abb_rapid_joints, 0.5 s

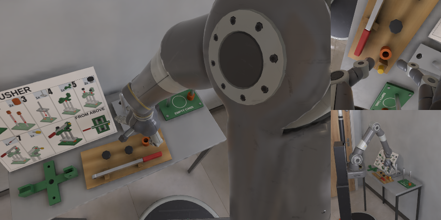R joints -15 30 12 124 -21 32 -16, 453 191 101, 0 0 -100, 71 70 0, 46, tips 0 -36 176, 30 124 158, 0 33 178, -30 125 157. Torso joints 787. Base. Camera 169 170 804, 49 -8 -87, -4 -100 7
MoveAbsJ [-15.4,29.9,11.8,123.8,-21.2,32.0,-15.6], vmax, fine, tool0;
g_MoveTo 45.5;
Set_thumb [0.0,-35.6,175.7];
Set_index [30.3,123.7,157.9];
Set_middle [0.0,33.2,178.3];
Set_ring [-30.3,124.6,157.1];
Set_torso [787.1];
Set_base [0.0,0.0,0.0];

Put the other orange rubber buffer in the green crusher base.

MoveAbsJ [-16.1,31.8,11.2,123.6,-21.4,30.0,-14.6], vmax, fine, tool0;
g_MoveTo 45.6;
Set_thumb [0.0,-35.7,175.6];
Set_index [30.3,125.2,157.3];
Set_middle [0.0,33.3,178.2];
Set_ring [-30.3,124.5,157.2];
Set_base [0.1,0.0,0.0];
